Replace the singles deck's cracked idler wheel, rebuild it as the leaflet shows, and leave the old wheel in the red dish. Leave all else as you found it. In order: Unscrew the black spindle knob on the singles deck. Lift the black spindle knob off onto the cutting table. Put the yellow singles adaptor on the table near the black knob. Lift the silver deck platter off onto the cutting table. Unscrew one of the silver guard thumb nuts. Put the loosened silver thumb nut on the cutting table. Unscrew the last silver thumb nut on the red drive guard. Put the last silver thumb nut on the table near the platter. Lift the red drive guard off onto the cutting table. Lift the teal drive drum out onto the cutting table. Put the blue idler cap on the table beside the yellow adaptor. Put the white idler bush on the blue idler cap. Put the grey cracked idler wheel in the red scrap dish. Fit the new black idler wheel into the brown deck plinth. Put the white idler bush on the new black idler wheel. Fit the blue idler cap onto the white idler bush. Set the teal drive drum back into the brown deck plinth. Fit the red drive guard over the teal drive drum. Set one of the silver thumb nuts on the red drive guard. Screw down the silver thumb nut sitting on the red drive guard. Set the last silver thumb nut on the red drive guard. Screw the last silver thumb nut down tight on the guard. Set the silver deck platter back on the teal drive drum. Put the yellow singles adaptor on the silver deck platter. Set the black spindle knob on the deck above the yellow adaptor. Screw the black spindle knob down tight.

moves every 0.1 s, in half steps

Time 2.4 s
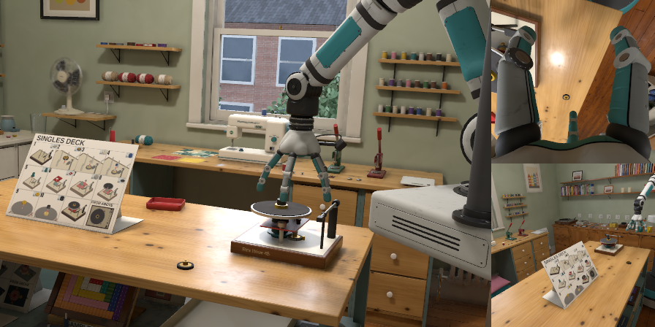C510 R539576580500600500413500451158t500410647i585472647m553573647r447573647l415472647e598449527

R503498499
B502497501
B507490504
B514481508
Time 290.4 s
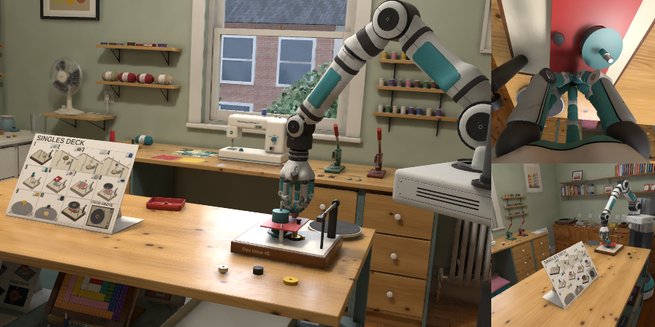C510 R546608659500600500466500594014t500485646i512495646m509512647r491511647l486496646e600469617

R503508499500610500500r502500499
R503508499500610500500i508503503
R503506499500610500500r503500498l501500500
R504506501500610500500
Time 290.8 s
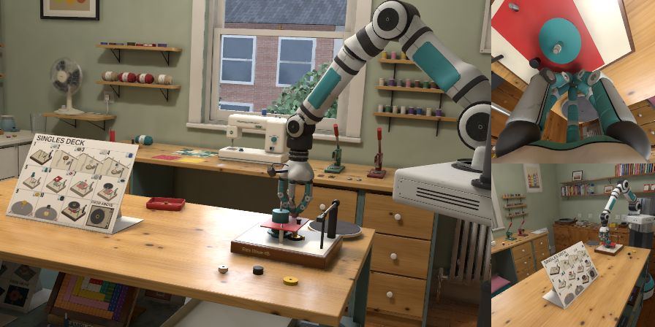C510 R546608659500600500544500590014t500485646i512495646m509512647r491513647l486496647e600470617

R504506501500608500500i509502503
R504506501500608500500
R504506501500610500500i510502504r503498498
R503506499501610498500
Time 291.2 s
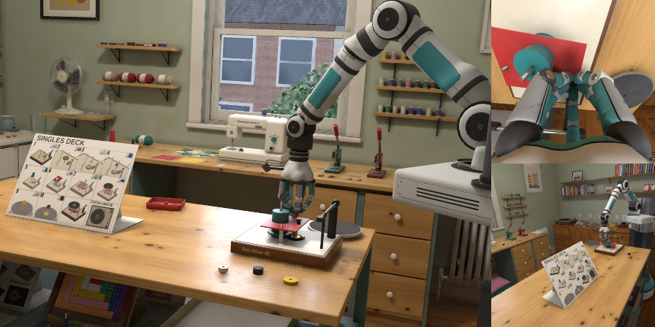C510 R546608659499600500595500531015t500485646i512496645m509512647r491513647l486496647e600469617

R503506499498608499500r503497499
R504506501500608500500i511502505
R504500501500590500500
R506490499500548500500i511501505r503496498
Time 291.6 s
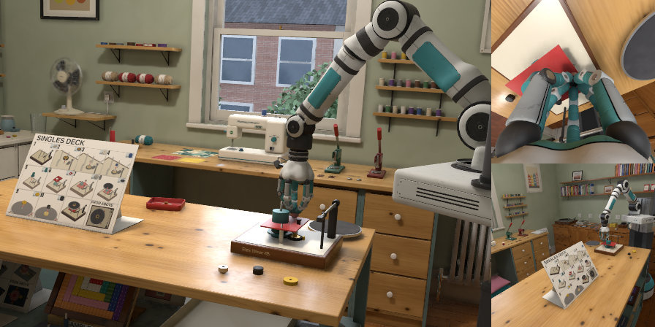C510 R546608659500600500595500468015t500485646i514497646m509513647r492513647l486496647e600469617

R504486501500494500500
R503488499500440500500i499499499r500498499
R503494499500406500500i493498497r498501501
R503498499500394500500i492498497r498502501
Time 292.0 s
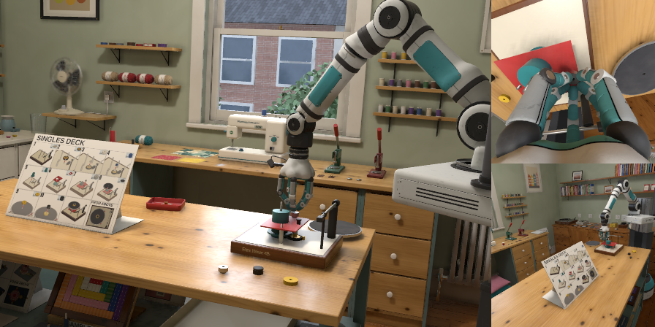C510 R546606659500600500599500511013t500485646i518496648m509512647r492510646l486496647e600468616

R503498499500392500500i495499498
R503498499500392500500
R503498499500392500500
R503498499500394500500
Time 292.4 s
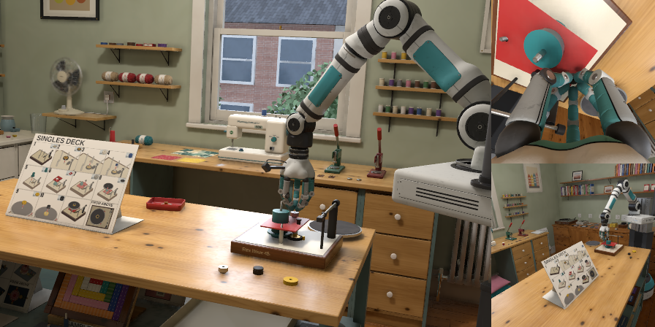C510 R546606659500600500561500579014t500485646i515495647m509512647r491512646l486496647e600468616

R503498499500394500500
R503498499500392500500
R502500501500392500500
R502500501500392500500
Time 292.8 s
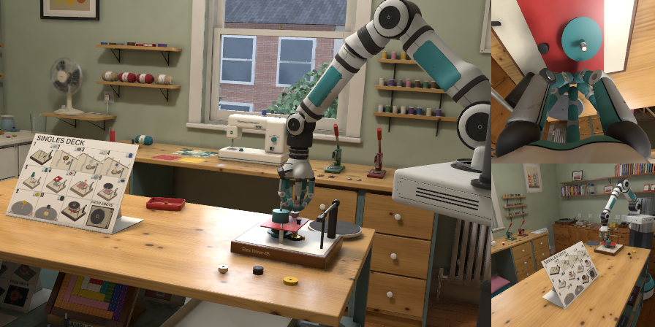C510 R546607659500600500486500599014t500485646i515495647m509512647r491512646l486496647e600468616

R504498501498392499500
R503496499500392500500
R503498499500392500500
R503498499500392500500
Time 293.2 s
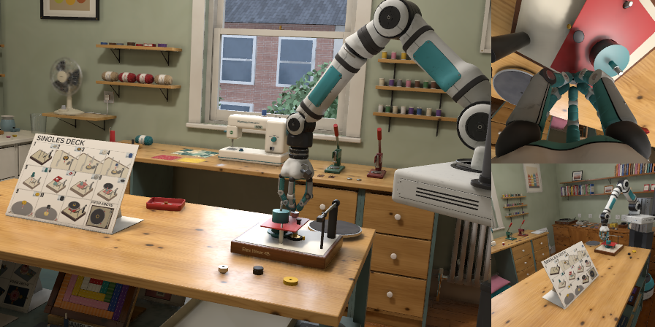C510 R546606659500600500426500567014t500485646i515495647m509512647r491512646l486496647e600468616

R503498499500392500500
R503498499500394500500
R503498499500394500500
R503498499500392500500
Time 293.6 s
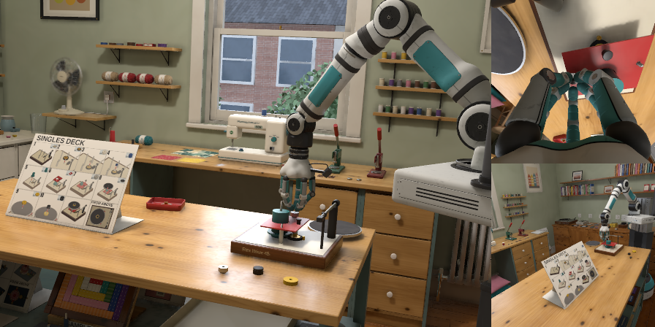C510 R546606659500600500401500484014t500485646i515495647m509512647r491512646l486496647e600468616

R503498499500392500500
R503498499500392500500
R502498501500392500500
R502498501500392500500
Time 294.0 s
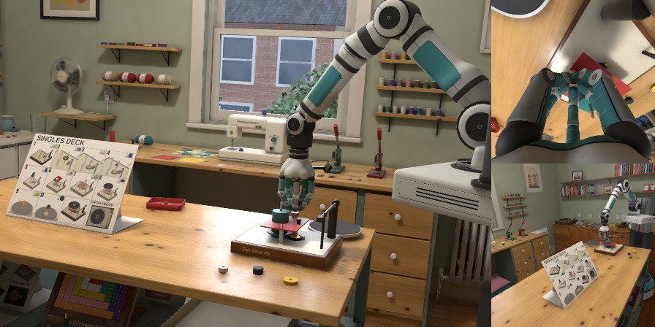C510 R546606659500600500443500418014t500485646i515495647m509512647r491512646l486496647e600468616

R503498499500392500500
R503498499500392500500
R503498499500392500500
R503498499500394500500
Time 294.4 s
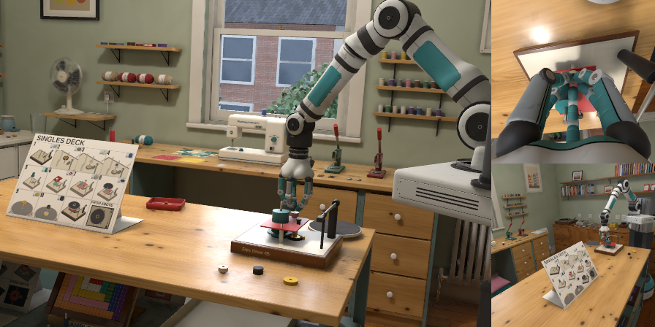C510 R546606659500600500520500402014t500485646i515495647m509512647r491512646l486496647e600468616

R503498499500396500500
R503498499499428502500
R503498499499470502500
hold
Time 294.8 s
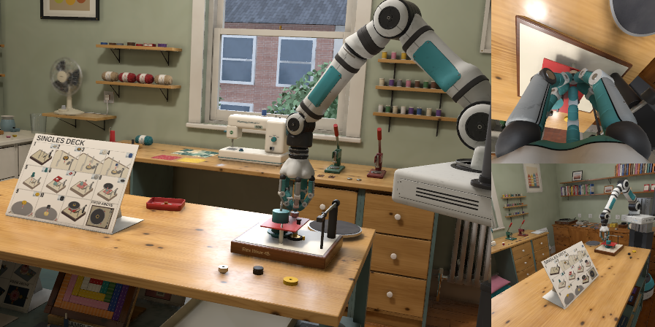C510 R546606659500600500558500419014t500485646i515495647m509512647r491512646l486496647e600468616

hold
R503510499
R503518499500508500500
R503514499500544500500
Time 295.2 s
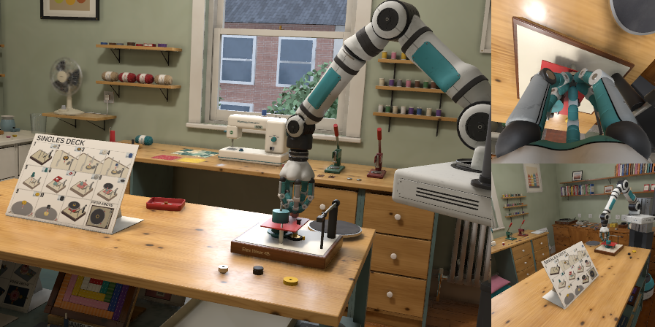C510 R546608659500600500553499415013t500485646i515495647m508511646r491512647l486496647e600469617

R503506499502584501500
R502506501502604501500m500502501
R502506501500610500500
R502506501500610500500m500503502
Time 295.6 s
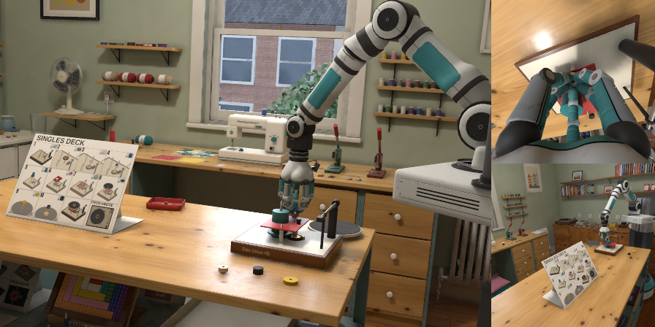C510 R546608659500600500481500402014t500485646i515495647m509510645r491512647l486496647e599470617

R502506501500610500500
R503506499500610500500
R503506499502610501500m500504502
R504506501502608501500m500504503
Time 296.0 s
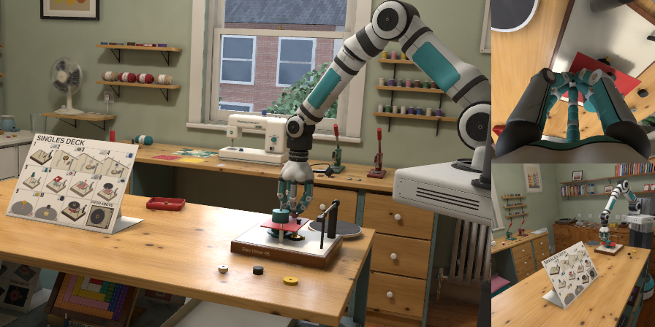C510 R546608659500600500416500445013t500485646i515495647m509510645r491512647l486495647e599470617

R504506501500608500500m500505503
R504506501500610500500l499500500
R504506501500610500500m500506503
R504506501500610500500
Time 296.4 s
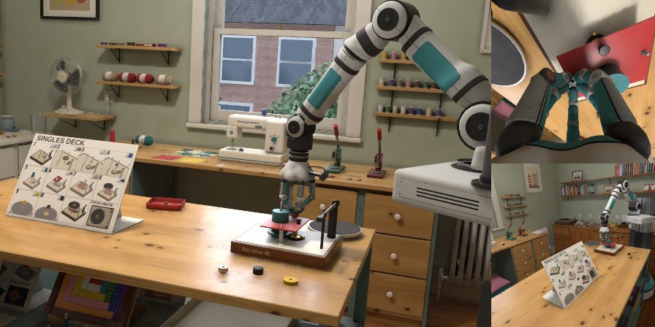C510 R546608659499600500402499522013t500485646i514495647m508510646r491512647l486495647e600469617

R504506501500610500500m500507503
R504506501499608497500m500508504
R504506501498608499500
R506506499500610500500m501509504l501500500
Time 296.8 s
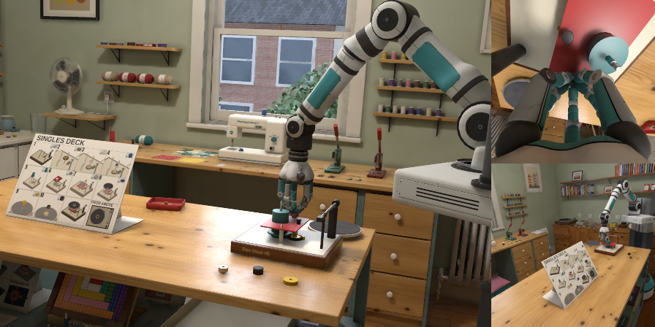C510 R546608659499600500448500585012t500485646i514495647m508509646r491512647l485495647e599470617

R506506499500610500500m501510504l501500500
R506506499498608499500
R506506499498608499500m502510505
R506506499498610499500m502511505
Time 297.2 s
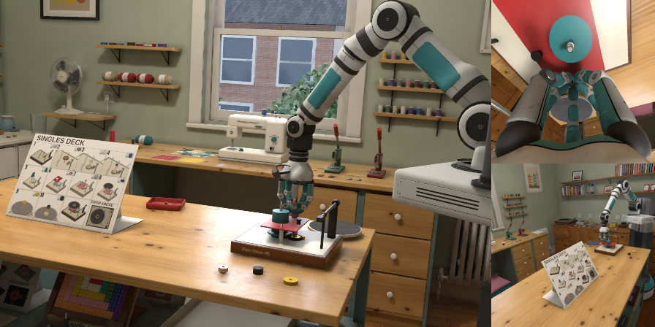C510 R546608659500600500525500597013t500485646i514495647m507510646r491513647l485496647e600470617

R506506499500610500500l502499500
R506506499500610500500m503511504l502499499
R504506498498610499500
R504506498498610499500m504512505r501498500l503500499
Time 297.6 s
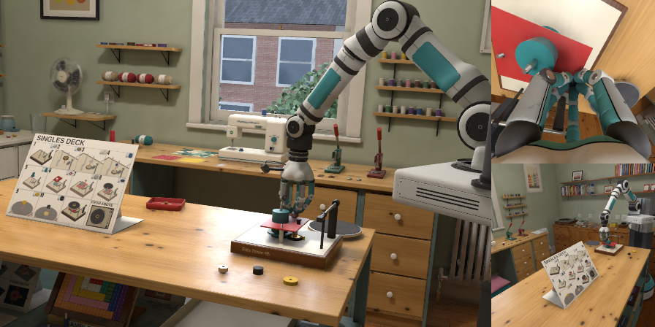C510 R546608659500600500587500549014t500485646i514495647m507511646r491514647l485495647e600470617

R506506499500608500500m504511505r501498499
R506506499500608500500m505511505r501497499
R506506499500610500500l502500499
R506502499498590499500
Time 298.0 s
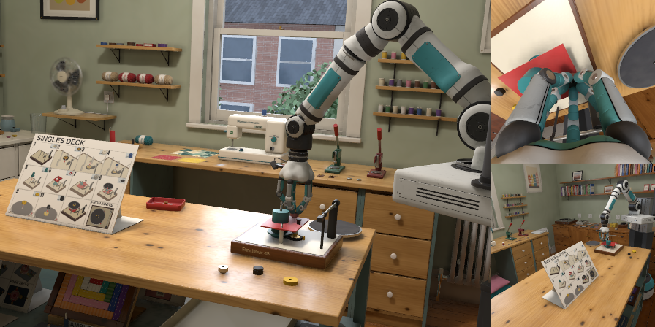C510 R546608659500600501596500473015t500485646i514495647m507512646r491514648l486495647e599470617

R504492498499548502500m505510505r501496498
R504486498499494502500
R504488498500440500500m501499500r501498499l499500500
R503494499500406500500m498493496r500501500
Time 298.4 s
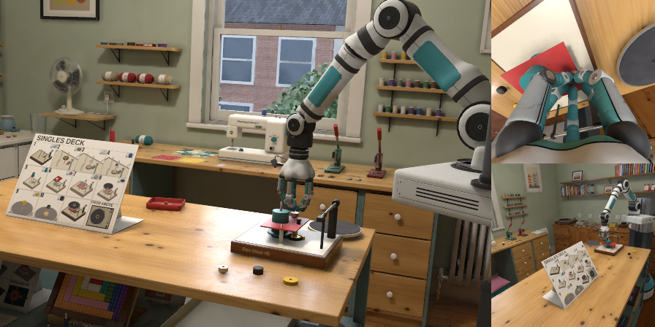C510 R546607659500600500600500491018t500485646i514495647m512520650r492510646l487495646e600468616

R503498499500394500500m497492496
R504498501500392500500m498494497
R503498499500392500500
R502498501500392500500
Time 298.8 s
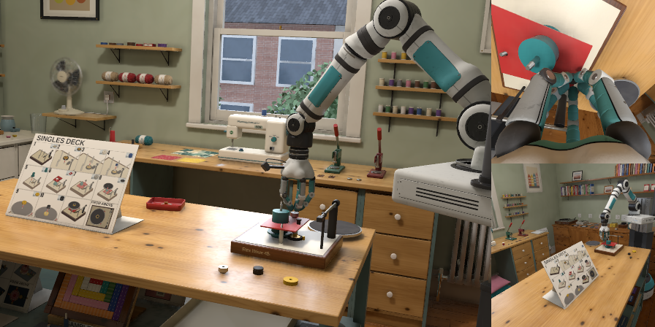C510 R546607659500600500576500565014t500485646i514495647m509512647r492512646l486495646e600468616

R503498499500392500500
R503498499499392502500
R503498499499392502500
R503498499500394500500
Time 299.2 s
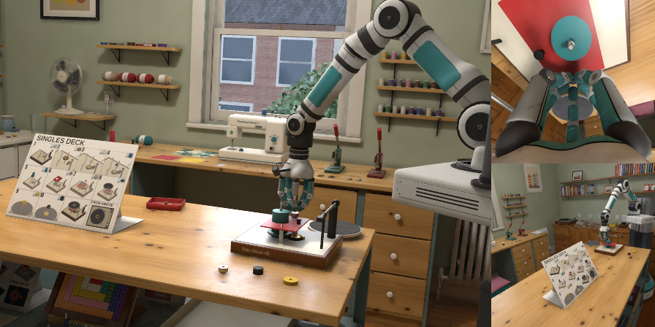C510 R546607659500600500506500600014t500485646i514495647m509512647r491512646l486495646e600468616

R503498499500394500500
R502498501500392500500
R502500501500392500500
R503500499500392500500
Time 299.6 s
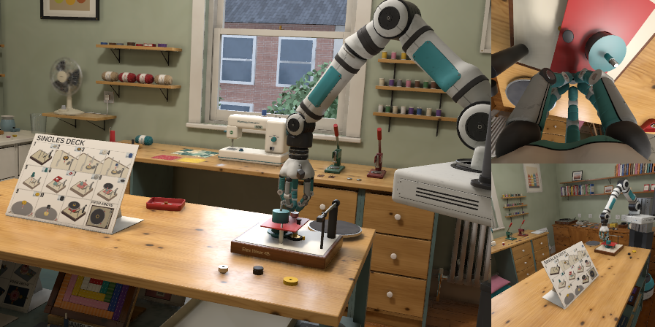C510 R546607659500600500433500574014t500485646i514495647m509512647r491512646l486495646e600469616

R503498499500392500500
R503498499500392500500
R503498499500392500500
R503498499500392500500
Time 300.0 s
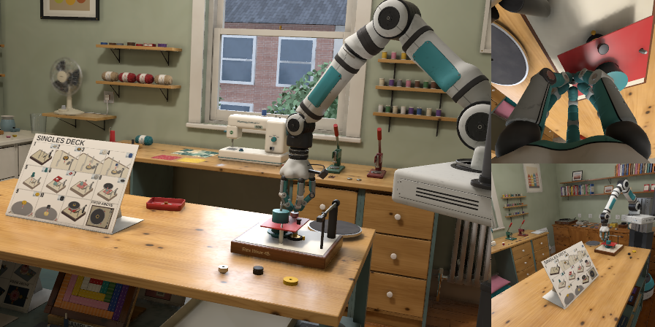C510 R546607659500600500400500503014t500485646i514495647m509512647r491512646l486495646e600469616

R503498499500392500500
R503498499500392500500
R503498499500394500500
R503498499500394500500
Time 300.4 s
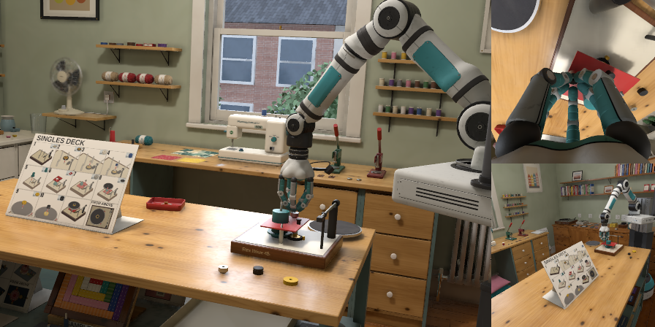C510 R546607659500600500428500431014t500485646i514495647m509512647r491512646l486495646e600469616

R503498499500392500500
R503498499499392502500
R503498499499392502500
R504498501500392500500
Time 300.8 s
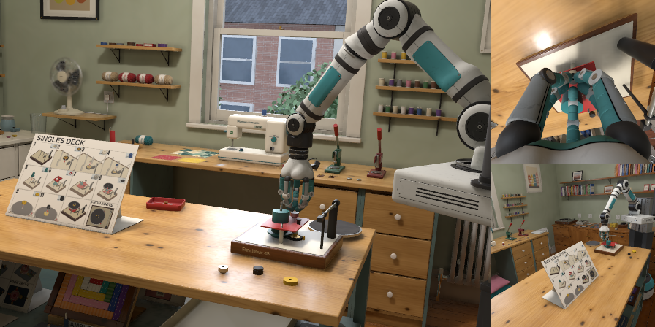C510 R546607659500600500500500400014t500485646i514495647m509512647r491512646l486495646e600469616

R503498499502392501500
R503498499502396501500
R503498499500428500500
hold
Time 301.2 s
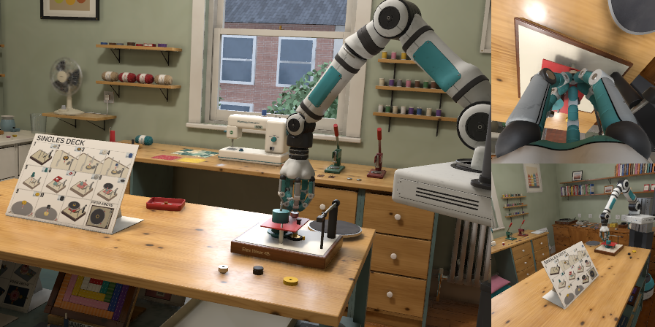C510 R546607659500600500556500417014t500485646i514495647m509512647r491512646l486495646e600468616

R502498501500494500500
hold
hold
R503506499
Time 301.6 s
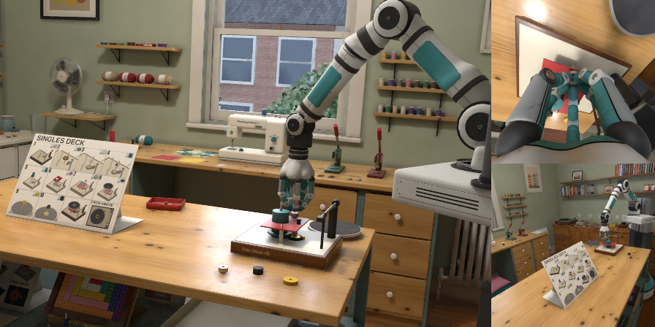C510 R546607659500600500559500419014t500485646i514495647m509512647r491512646l486495646e600469616

R503516499500504500500
R503514499500536500500
R503506499499578502500
R504506501500602500500r498501501
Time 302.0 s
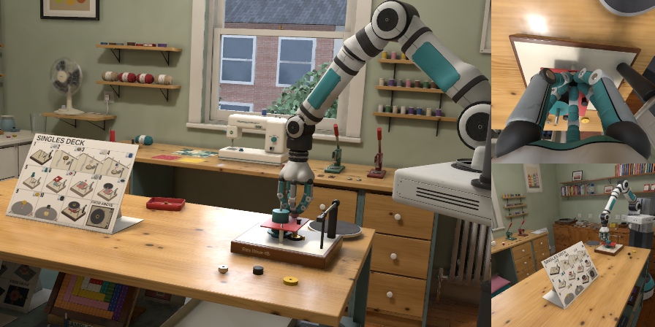C510 R546609659500600500525500403014t500485646i514495647m510512647r493512645l486495646e599470617

R504506501500610500500m499500500r498501502
R503504499500610500500
R503504499500610500500m498500500r497501502
R504506501501608498500r497501502
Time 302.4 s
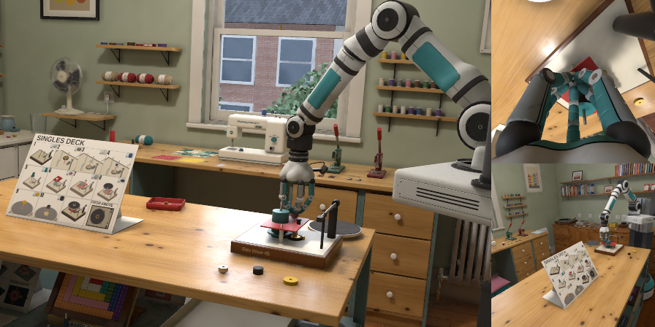C510 R546609659500600500447500415013t500485646i514495647m509512647r493511645l486495646e599470617

R504506501501608498500i499501500r496501503
R504506501500610500500
R506506499500610500500r495502503
R506506499500610500500
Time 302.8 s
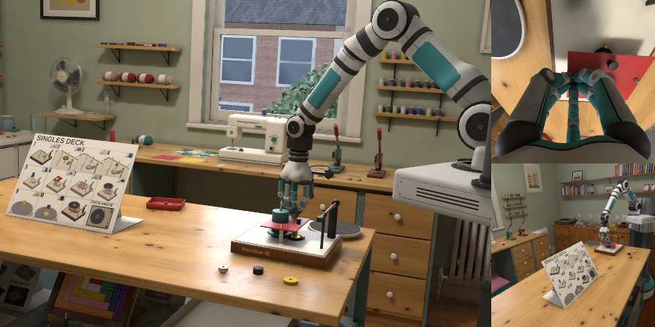C510 R546609659500600500402500478012t500485646i514495647m508512647r493510646l486495646e599470617

R506506499498608499500i499501499m500500499r494503503
R506506499498608499500
R506506499498610499500r494504503
R504506498500610500500i499502499r493505503
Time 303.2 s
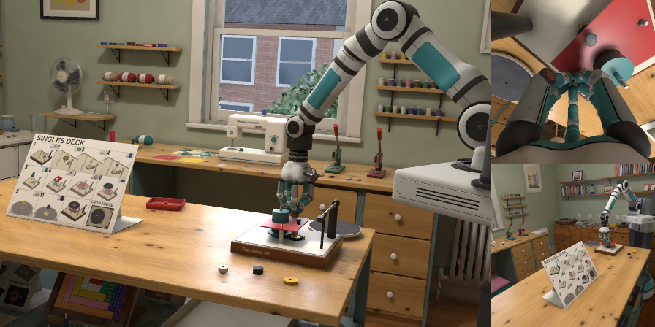C510 R546609659500600500411500546012t500485646i514495647m508512646r493510646l486495647e599470617

R506506499500610500500m500500501r493505504
R507504497498610499500
R507504497498610499500r492505505l501500500
R507506497498608499500i499500500
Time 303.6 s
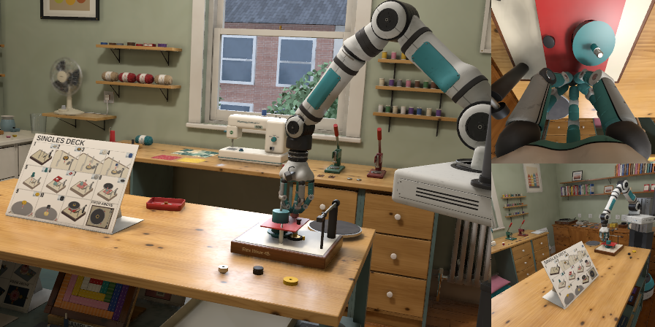C510 R546609659500600501481499598014t500485646i514496646m509513647r492512647l483496647e599470617

R507506497498608499500i500499500r491504504l504499499
R504504498499610502500r499500499
R504504498500610500500i500501500r504498497l503496499
R503504499500610500500r505497498l503495500
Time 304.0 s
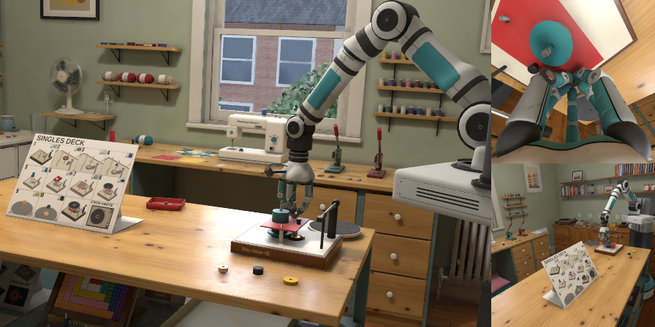C510 R546609659500600500549500587017t500485646i514493646m509512647r488514648l485499647e599470617

R503504499500610500500m499500499r504498498
R503504499500610500500i501503500r502499499l504494499
R501504498502608501500
R501504498502608501500i501503500l504494499
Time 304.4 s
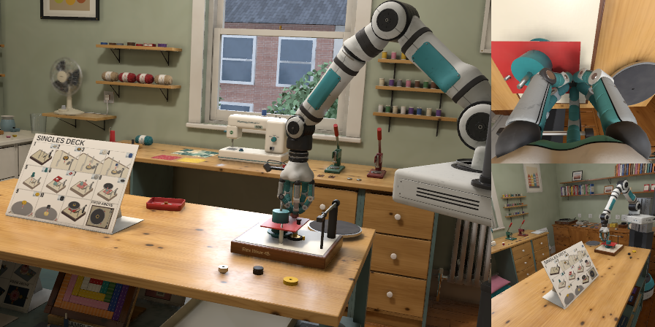C510 R546609659500600500599500516014t500485646i514495646m509512646r492513646l485497647e599470617

R503504499500610500500r499498500l505494500
R503504499500596500500m500501501r499499500l503494500
R503504499500556500500t500502499i496501498m496497498r501495498l505501498
R503504499502520501500t500506497i491502495m494493495r504491495l508503495
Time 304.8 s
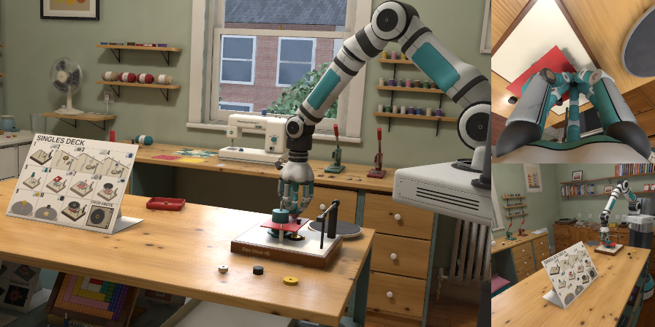C510 R546609659500600500593499463014t500486646i514495646m509512646r493514647l487495646e599470617

Rt500500501i499500500m499500500r498498500l499500500
hold
R503496499t500494501i503499500m502504500r496501500l496499500
R503474499t500492500i507498500m505507500r493504500l492498500
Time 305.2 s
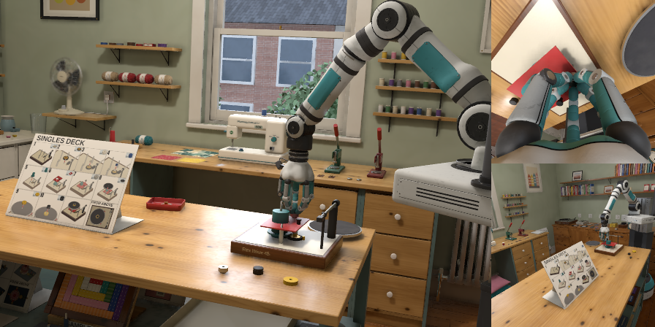C510 R546608659500600500592500462016t500484646i515495646m509513646r491513646l485495646e599470617

R501450498500494500500t500489500i510497500m506509500r492508500l490497500
R498434492500480500500t500491500i509497500m506508500r494508500l491498500
R491438482500458500500r497505500
R479454469500428500500t500498500
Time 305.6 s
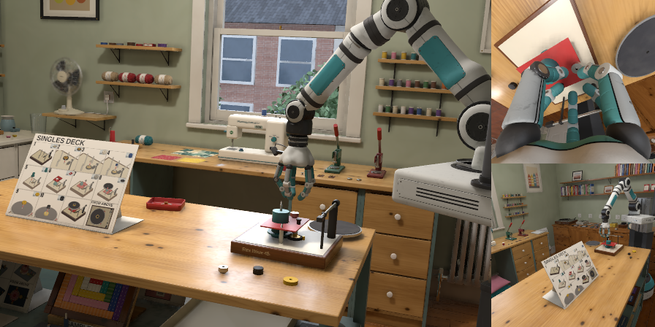C510 R544596656500600501599500484037t500474646i524492646m515521646r484521646l475492646e604464612

R472472462498404499500
R470482458498394499500
R468488457499394502500
R470494456499394502500
